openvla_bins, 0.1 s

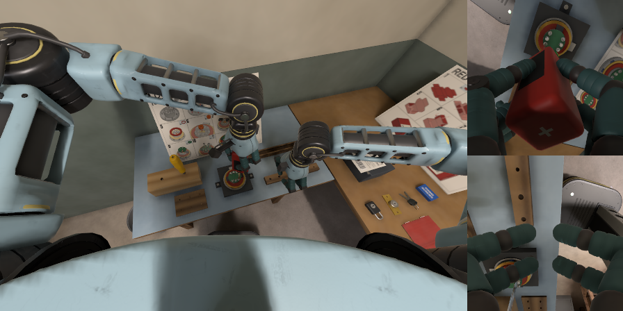R 181 76 554, 0 50 87, 27 84 -48, 13, tips 19 -15 109, 19 14 109, -19 15 109, -19 -14 109. L 19 11 480, -1 51 86, -61 -69 40, 18, tips 20 17 128, 19 -17 128, -19 -19 128, -19 20 128. Base. Head 0 60. Camera 633, 0 -50 -87

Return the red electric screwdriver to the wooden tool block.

128 128 128 128 128 128 30 128 128 128 128 128 128 128 128 128 128 128 128 128 127 126 128 128 128 7 128 128 128 128 128 128 128 128 128 128 128 128 128 128 128 128 128
